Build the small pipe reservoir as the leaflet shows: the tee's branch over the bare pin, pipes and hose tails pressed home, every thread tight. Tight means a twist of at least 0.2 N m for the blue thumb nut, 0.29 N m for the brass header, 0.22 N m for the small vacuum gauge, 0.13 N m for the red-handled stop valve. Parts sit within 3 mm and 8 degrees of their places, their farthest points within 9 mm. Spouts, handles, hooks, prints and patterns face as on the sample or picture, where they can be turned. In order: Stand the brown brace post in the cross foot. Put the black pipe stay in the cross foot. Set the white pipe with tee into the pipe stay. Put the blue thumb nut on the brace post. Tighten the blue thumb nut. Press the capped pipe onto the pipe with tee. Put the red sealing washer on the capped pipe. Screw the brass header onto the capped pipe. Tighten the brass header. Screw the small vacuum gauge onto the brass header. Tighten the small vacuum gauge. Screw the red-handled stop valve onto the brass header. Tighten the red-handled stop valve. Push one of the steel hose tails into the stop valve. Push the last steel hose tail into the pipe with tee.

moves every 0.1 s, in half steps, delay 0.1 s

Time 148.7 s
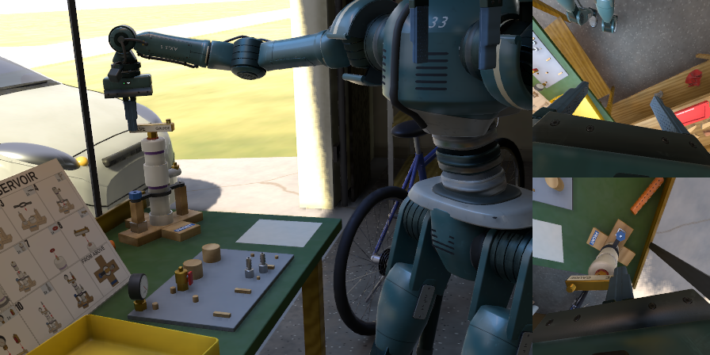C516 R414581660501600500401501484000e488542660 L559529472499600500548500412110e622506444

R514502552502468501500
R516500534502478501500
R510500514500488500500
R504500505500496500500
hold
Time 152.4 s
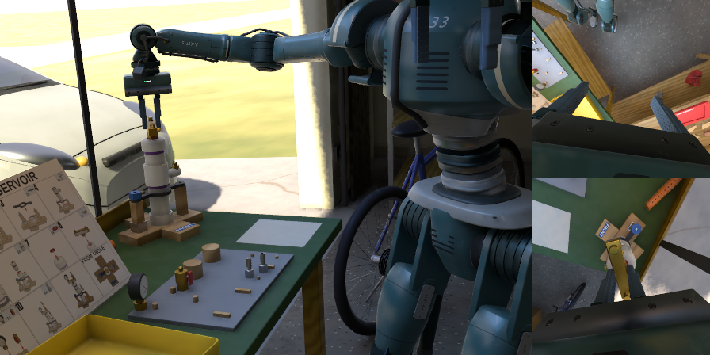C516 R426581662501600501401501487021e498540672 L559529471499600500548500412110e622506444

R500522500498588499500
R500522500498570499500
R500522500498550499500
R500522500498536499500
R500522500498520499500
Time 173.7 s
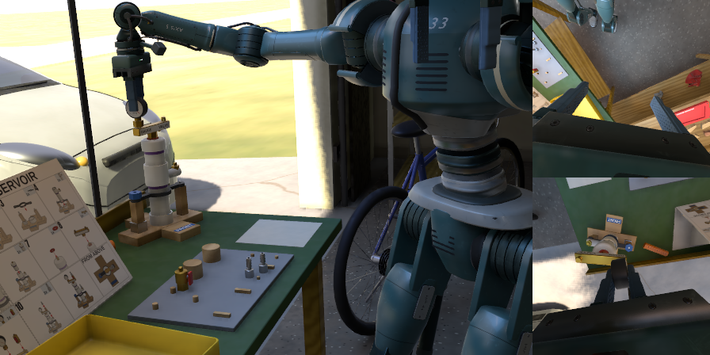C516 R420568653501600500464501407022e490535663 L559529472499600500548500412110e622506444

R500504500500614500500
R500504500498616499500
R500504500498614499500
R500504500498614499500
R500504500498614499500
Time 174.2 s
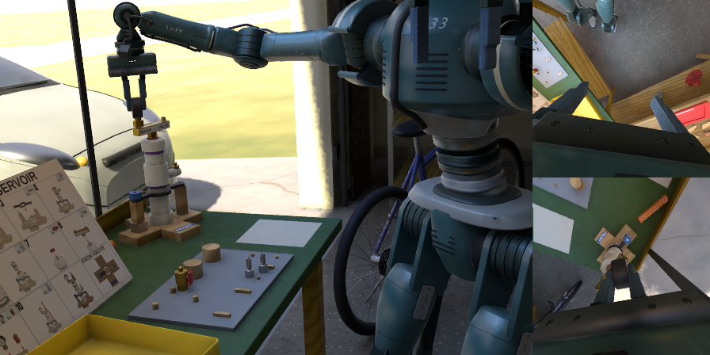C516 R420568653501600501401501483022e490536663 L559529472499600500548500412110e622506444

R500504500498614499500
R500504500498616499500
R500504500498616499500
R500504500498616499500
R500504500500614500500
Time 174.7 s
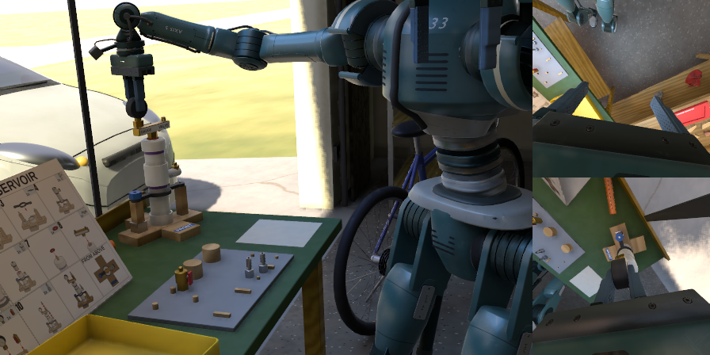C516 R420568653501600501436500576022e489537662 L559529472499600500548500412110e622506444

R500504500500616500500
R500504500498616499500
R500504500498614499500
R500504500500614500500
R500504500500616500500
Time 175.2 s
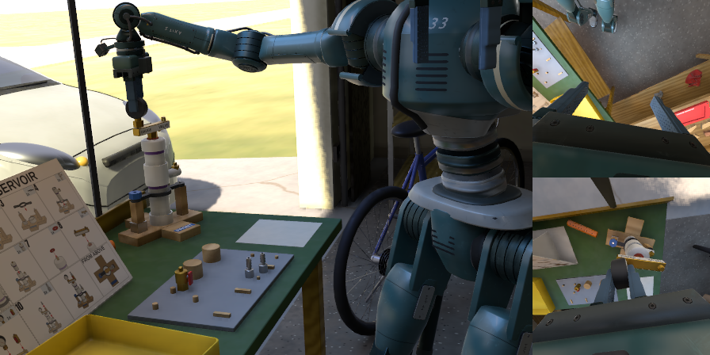C516 R420568653501600501532499595022e489538662 L559529472499600500548500412110e622506444

R500504500500616500500
R500504500500616500500
R500504500500616500500
R500504500500614500500
R500504500500614500500
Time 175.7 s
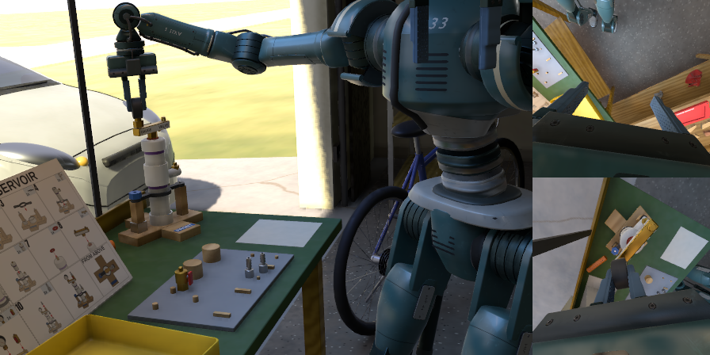C516 R420568653501600501598498519022e489539661 L559529472499600500548500412110e622506444

R500504500500614500500
R500504500500614500500
R500504500500610500500
R500504500500592500500
R500504500500568500500
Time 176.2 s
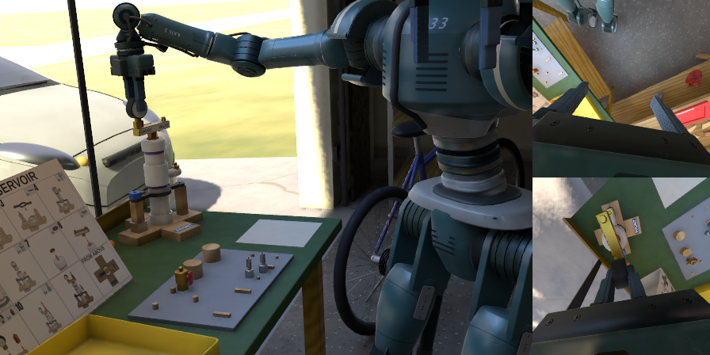C516 R420568653502600501568500426022e488541661 L559529472499600500548500412110e622506444

R500504500500538500500
R500504500500514500539
hold
hold
hold
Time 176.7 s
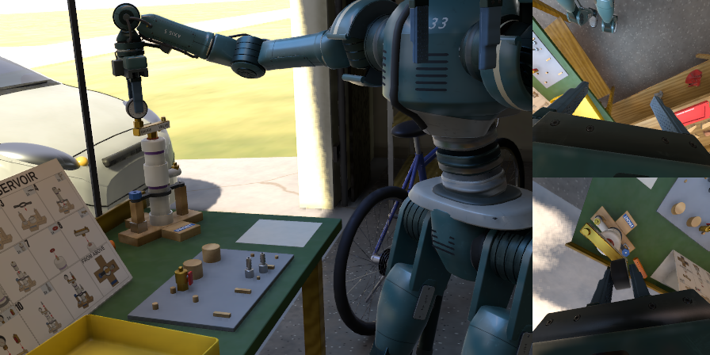C516 R420569653502600501541500409033e488541660 L559529472499600500548500412110e622506444

hold
hold
hold
hold
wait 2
R500498500500478500500
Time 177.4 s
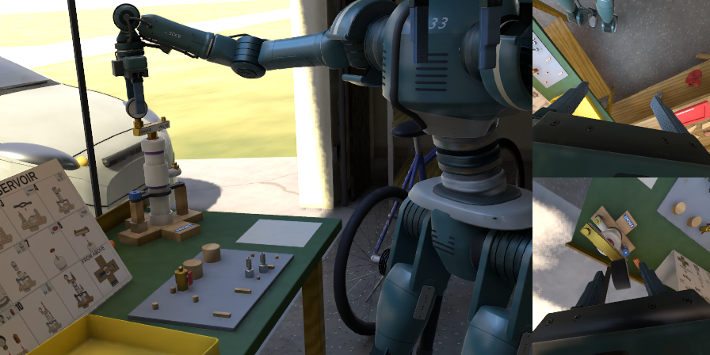C516 R420569653501600501541500409061e488541661 L559529472499600500548500412110e622506444

R500496500500450500500
R500498500500422500500
R498500499500400500500
R498500499500388500500
R500500500500386500500
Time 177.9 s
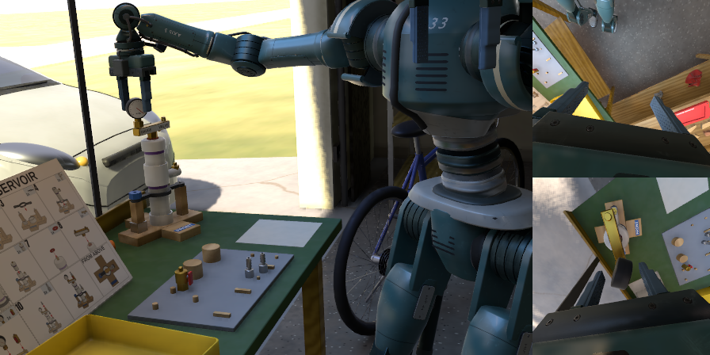C516 R420569653501600501587499450061e489540661 L559529472499600500548500412110e622506444

R500500500500386500500
R500500500500386500500
R499500502500386500500
R500500500499386502500
R500500500499386502500
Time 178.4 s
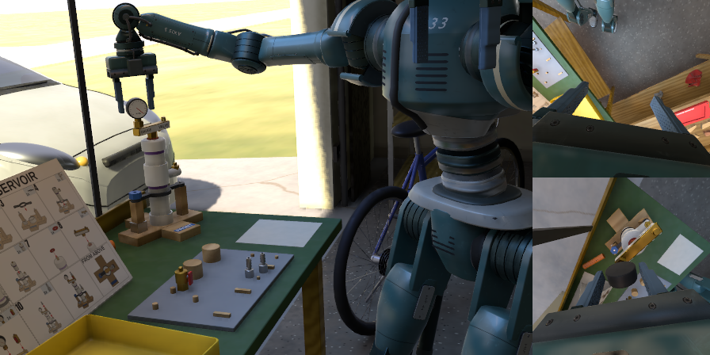C516 R420569653502600501586498550061e489539661 L559529472499600500548500412110e622506444

R502500501500388500500
R500500500500386500500
R500500500500386500500
R500500500500386500500
R500500500500386500500
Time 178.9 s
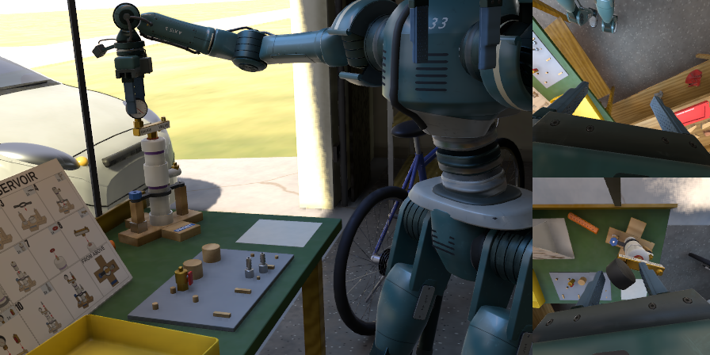C516 R420569653502600500501500600061e489538662 L559529472499600500548500412110e622506444

R500500500500386500500
R500500500500386500500
R500500500499386502500
R500500500499386502500
R500500500500386500500
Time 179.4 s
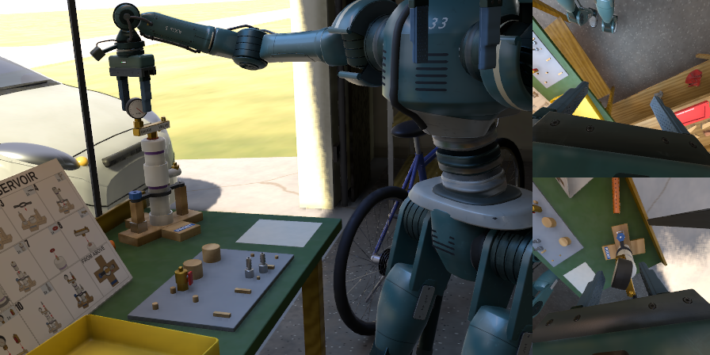C516 R420569653501600500414501551061e490537663 L559529472499600500548500412110e622506444

R500498500500388500500
R500500500500386500500
R500500500500386500500
R500500500500386500500
R500500500500386500500
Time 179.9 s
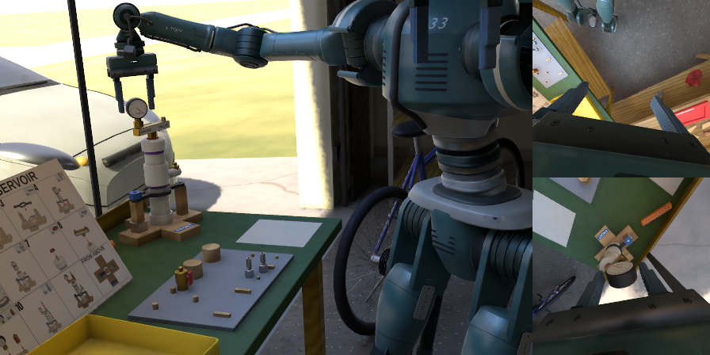C516 R420568653502600500413502452061e490536663 L559529472499600500548500412110e622506444

R500500500500386500500
R500500500500390500500
R500500500500408500500
R500500500500434500500
R498500499500464500500
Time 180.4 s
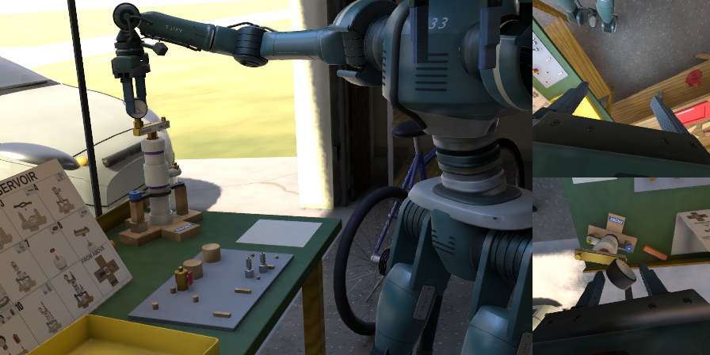C516 R420569653502600501486501401061e490535663 L559529472499600500548500412110e622506444

R500500500500488500460
R500500500500498500460
R500500500500500500460
R500500500500500500460
R500500500500500500460
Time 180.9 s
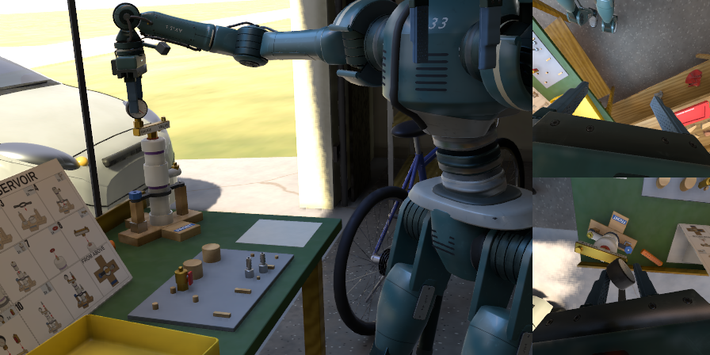C516 R420569653502600501497501400037e490535663 L559529472499600500548500412110e622506444

R500500500500500500466
hold
hold
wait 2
R500502500500538500500
R501502498500578500500
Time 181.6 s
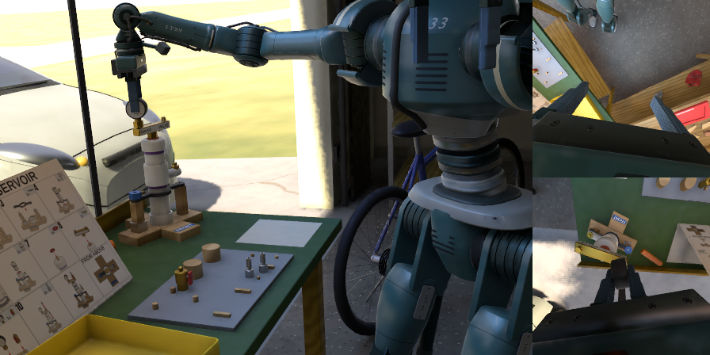C516 R420569653502600501494501400022e490535663 L559529472499600500548500412110e622506444

R501504498500602500500
R500504500500610500500
R500504500500618500500
R500504500500618500500
R500504500500616500500
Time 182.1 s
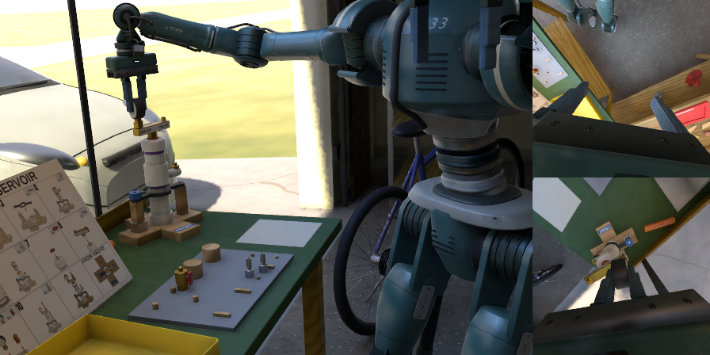C516 R420569653501600501414502449022e490536663 L559529472499600500548500412110e622506444

R500504500500618500500
R500504500500620500500
R500504500500618500500
R500504500500616500500
R500504500500616500500
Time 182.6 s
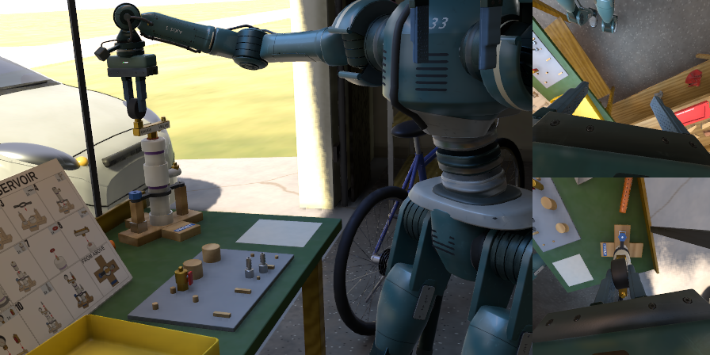C516 R420569653501600501414501551022e490537663 L559529472499600500548500412110e622506444

R500504500500616500500
R500504500500618500500
R500504500498618499500
R500504500498620499500
R500504500500618500500
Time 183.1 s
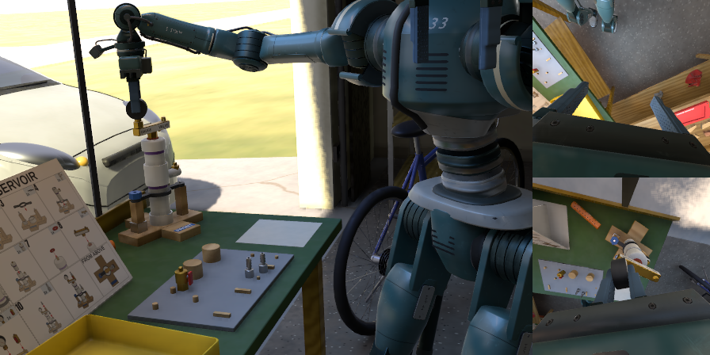C516 R420569653501600501503499600022e490538662 L559529472499600500548500412110e622506444

R500504500500618500500
R500504500498616499500
R500506500498616499500
R500508500498618499500
R500510500498618499500
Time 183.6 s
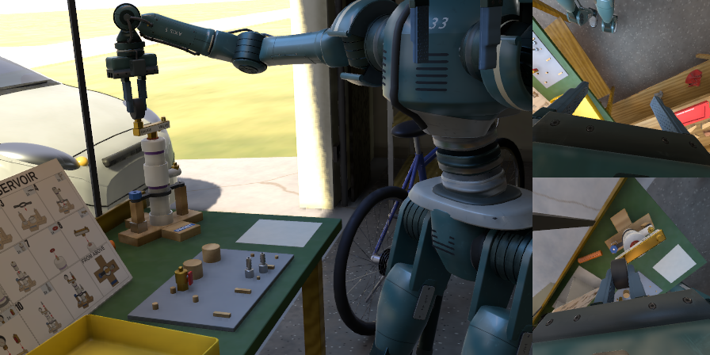C516 R420569653501600501589499545022e489539662 L559529472499600500548500412110e622506444

R500510500498614499500
R500510500498608499500
R500512500498590499500
R500512500498572499500
R500510500498550499500
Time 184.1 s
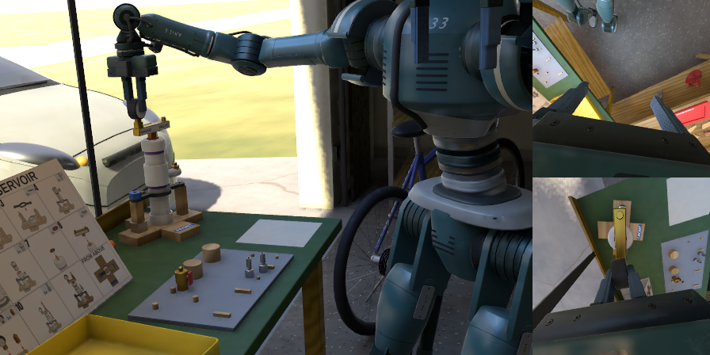C516 R420569653501600501590499456022e489540661 L559529472499600500548500412110e622506444

R500510500500536500500
R500510500500520500500
hold
hold
hold
R499510497498504499500
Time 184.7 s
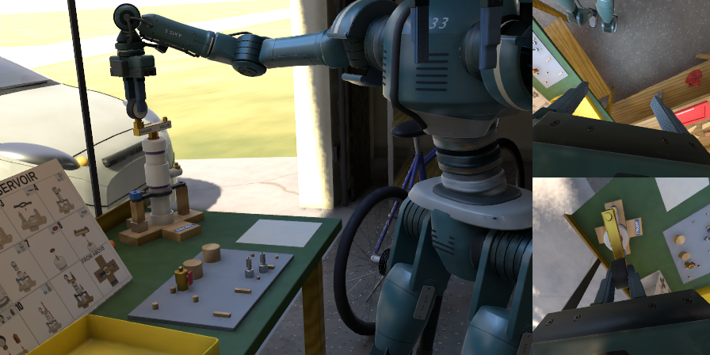C516 R420569653501600501578500438022e489540661 L559529472499600500548500412110e622506444

R498510499498506499500
hold
hold
R499506497
R499500497498500499510
hold
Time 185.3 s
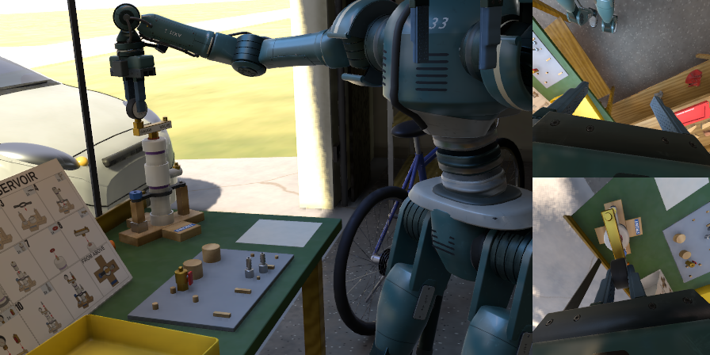C516 R420569654501600501577500436022e489540661 L559529472499600500548500412110e622506444

R500500500500500500500
hold
R499496502
R500480500
R501458498e493474496
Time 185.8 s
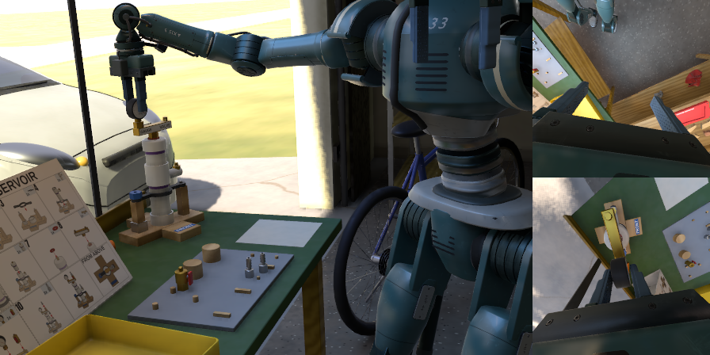C516 R420568653501600501577499436032e489540661 L559529472499600500548500412110e622506444

R500438496e494452498
R502430494500498500500e498438499 Le500498500
R508452479500490500500e501454503
R516484460500482500503e508484510
R524520432500470500500
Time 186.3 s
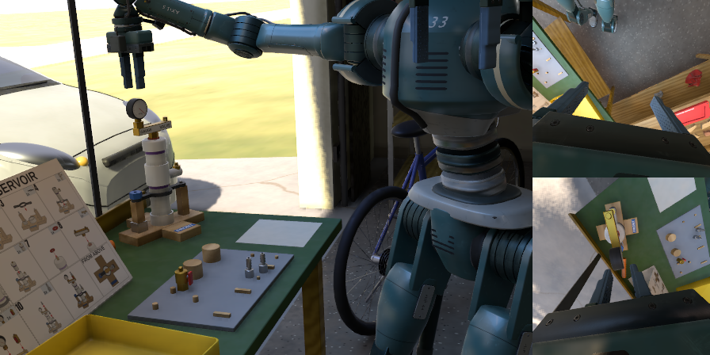C516 R421555650501600501580499440032e488529660 L559529472499600500548500412110e622506444

R529542410500460500505
R534554398500456500500
R536558395498454499500
R537560393498452499500
R536558395497454501505
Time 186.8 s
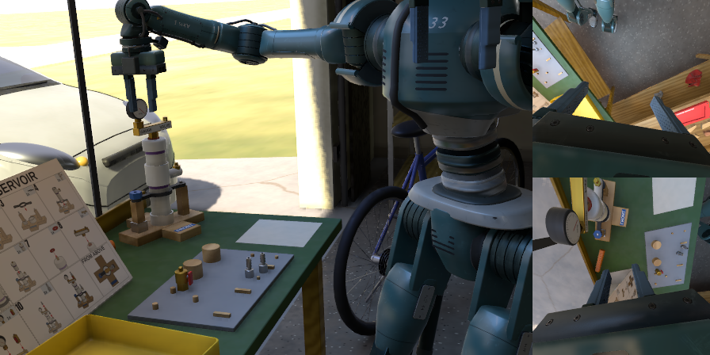C516 R429567626501600501596499473037e489534663 L559529472499600500548500412110e622506444

R537558391497454501500
R534558394498454499500
R534564398500454500500
R534570403499454502500
R532578409497452501500
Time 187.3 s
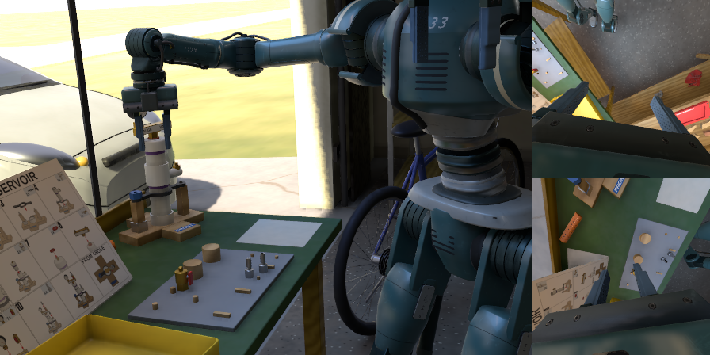C516 R438583598500600501599500516042e485540656 L559529472499600500548500412110e622506444

R529586417498452499503e482528458
R525592423500454500500
R523598427499454502500
R522600431499456502500
R523598434498456499500
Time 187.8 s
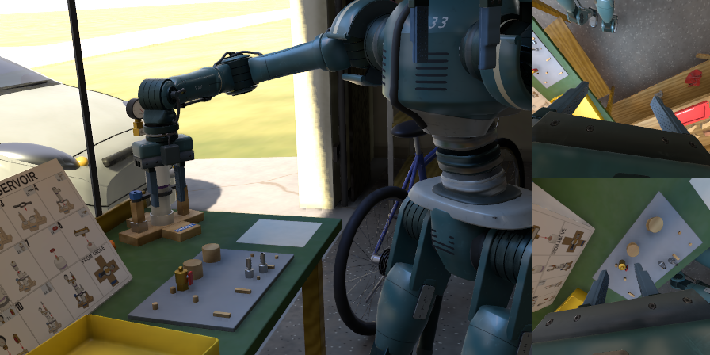C516 R445607577500600500583500556045e481549644 L559529472499600500548500412110e622506444

R520594442498462499500
R515586455499470502500
R509566475499484502500
R503540492
R498518499
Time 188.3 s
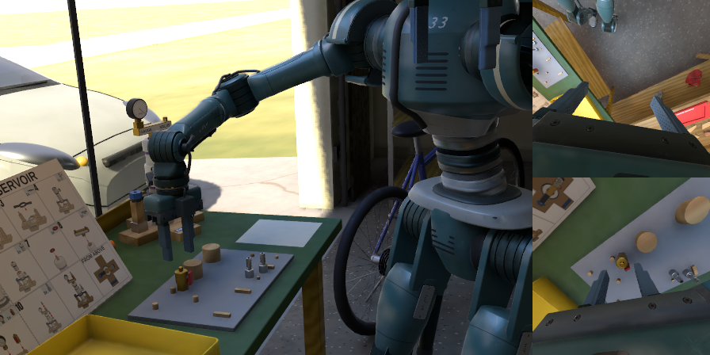C516 R450629566501600500565500576045e480560633 L559529472499600500548500412110e622506444

hold
hold
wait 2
R501516503
R501532506502502501500
R502542504
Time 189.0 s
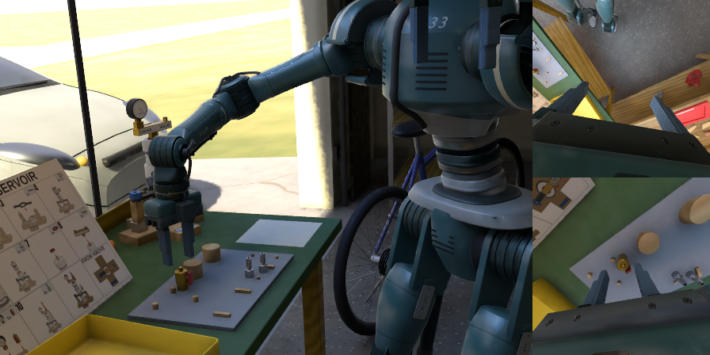C516 R449631566500600500566500575045e481561632 L559529472499600500548500412110e622506444

R499540502
R500534500
R500524500
R500512500
hold
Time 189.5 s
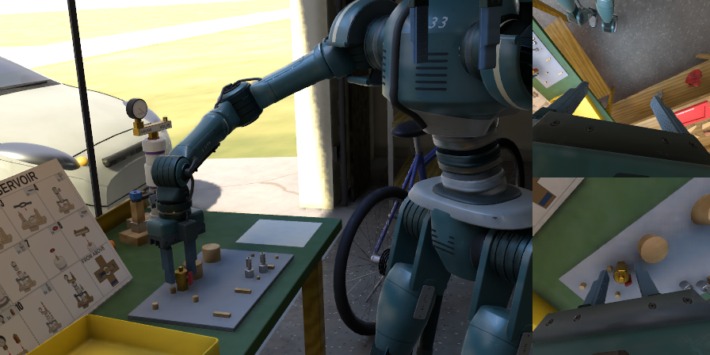C516 R450640566500600501566500575045e482565631 L559529472499600500548500412110e622506444

hold
R500500500500500500460
R500500500500500500460
R500500500500500500460
R500500500500500500467
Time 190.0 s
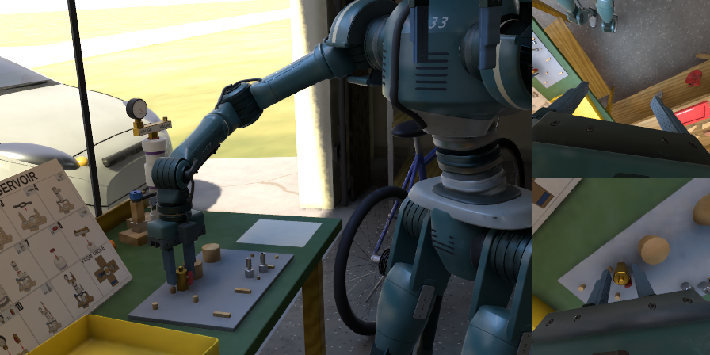C516 R450641567500600501566500575033e482565630 L559529472499600500548500412110e622506444

hold
hold
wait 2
R500478500
R501452503500496500500
R498428515500482500500
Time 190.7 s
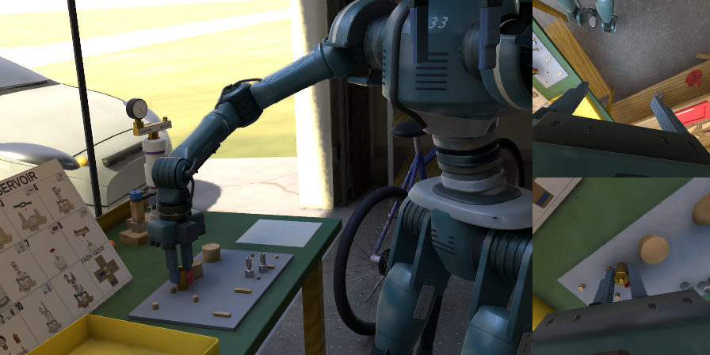C516 R450640567500600501566500575024e482564631 L559529472499600500548500412110e622506444

R496416528500462500500
R492414542500442500500
R490414553500426500500
R491418558500420500500
R490418560499420502500
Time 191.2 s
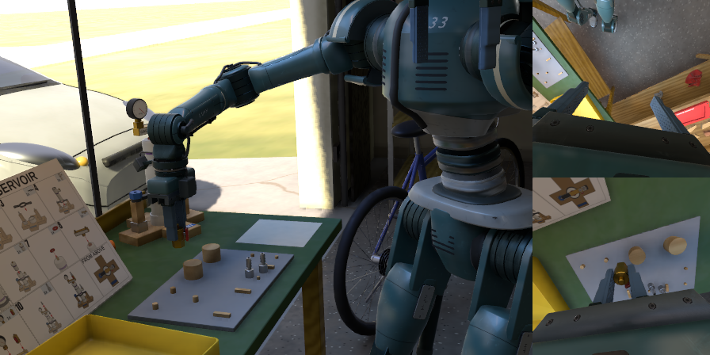C516 R448619575500600500532500595024e481554641 L559529472499600500548500412110e622506444

R491418558499420502500
R490418560502418501500
R490424560502418501500
R489428566502418501500e521462545
R488434571500420500500e524464544
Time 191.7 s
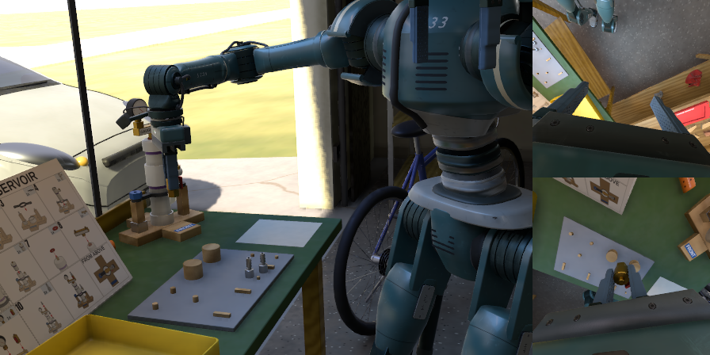C516 R446597591500600500459500591024e485544655 L559529472499600500548500412110e622506444

R488442575500420500500
R487452584502418501500
R486458588501418503500
R484464592500418500500
R483466594500418500500
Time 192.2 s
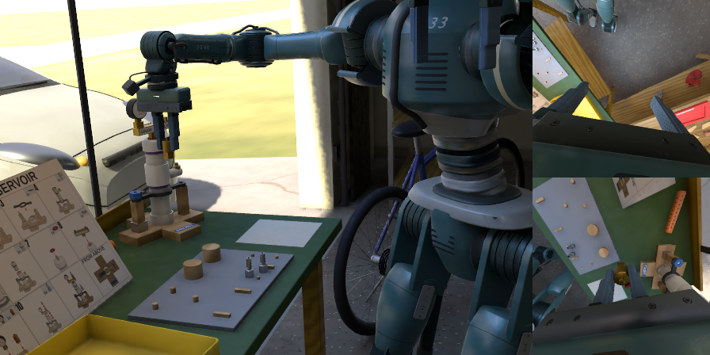C516 R442582612500600499408500540024e493536667 L559529472499600500548500412110e622506444

R485466595502420501500
R485468595501420503500
R485468595502418501500
R484468596502418501500
R484466596502418501500
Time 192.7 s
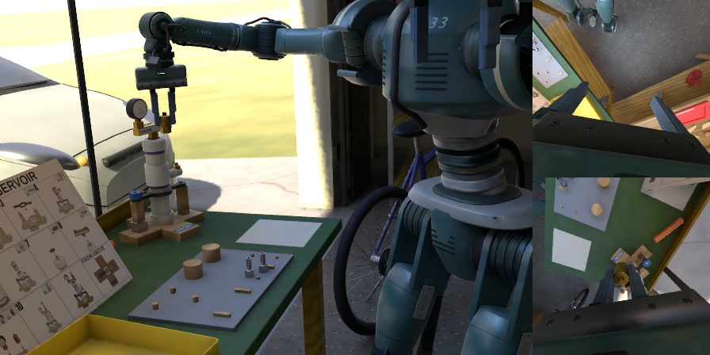C516 R438573637501600499405501468024e501533675 L559529472499600500548500412110e622506444

R484468596502418501500
R484468596503418502500
R484470592503422502500
R488482575502432501500
R491500556502446501500
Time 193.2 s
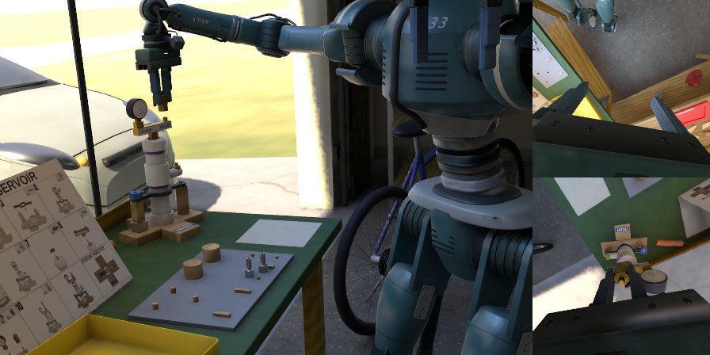C516 R434565662501600500450501413024e504532677 L559529472499600500548500412110e622506444

R494518532502470501500
R498526515
R500518504501498498500
R500506500
hold
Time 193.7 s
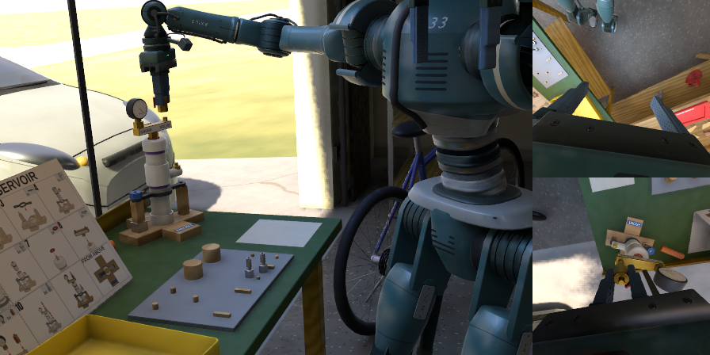C516 R433568671501600500474501403024e504532677 L559529472499600500548500412110e622506444

hold
hold
R503508499499502502500
R504516500
R503520502500502500500
R500520500
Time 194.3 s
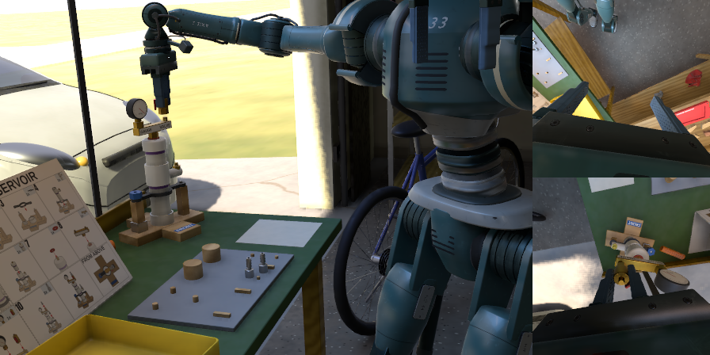C516 R433570671501600500473500404024e505532678 L559529472499600500548500412110e622506444

R499520497
R501518498
hold
R498512499500502500500
R498512499500516500500
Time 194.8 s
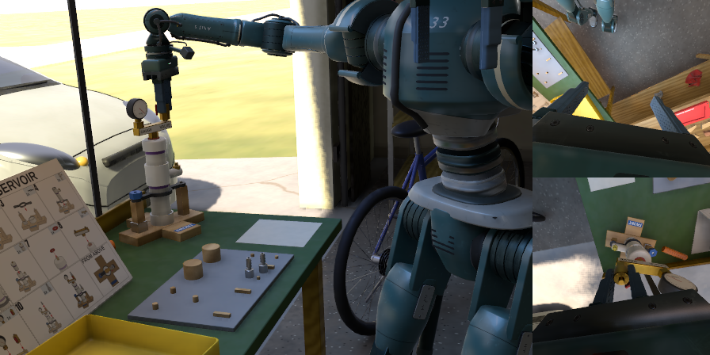C516 R434573671501600501473501404024e506532679 L559529472499600500548500412110e622506444

R498512499498532499500
R498512499498540499500
R498512499500538500500
R498512499500524500500
hold
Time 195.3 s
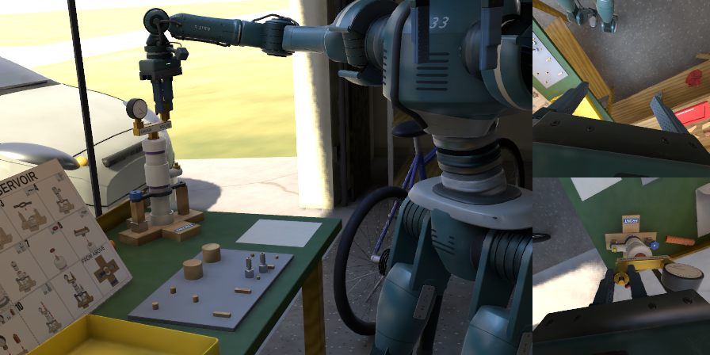C516 R434573670501600501449501414024e506532679 L559529472499600500548500412110e622506444

hold
R498504499
R498498499
R500496500
R500494500
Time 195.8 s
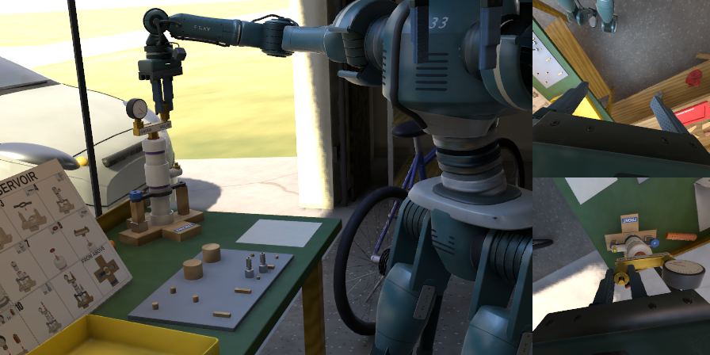C516 R433573670501600501446501416024e506532679 L559529472499600500548500412110e622506444

R500492500
hold
hold
R501498498500526500500
R501502498500554500500
R501504498498584499500
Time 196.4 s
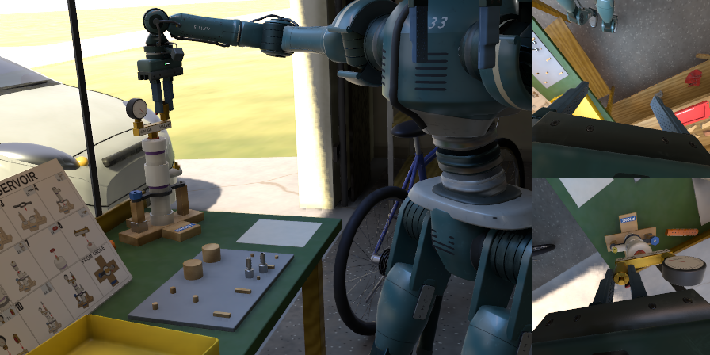C516 R433573671501600501436501423024e506532679 L559529472499600500548500412110e622506444

R501504498498606499500
R501504498498618499500
R501504498498622499500
R501504498498624499500
R500504500498622499500
